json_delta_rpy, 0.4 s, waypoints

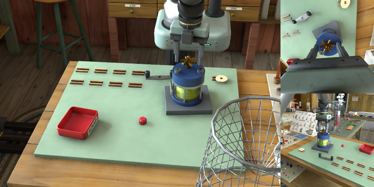R 576 56 173, 0 0 -100, 17 99 0, 62. Base. Camera 1685 81 855, -79 -13 -59, -14 99 -3

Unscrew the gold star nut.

{"arm": {"position": {"x": -0.1, "y": -0.1, "z": -0.3}, "rotation": {"roll": 0.0, "pitch": 0.0, "yaw": -7.6}, "grip": 0.61}}
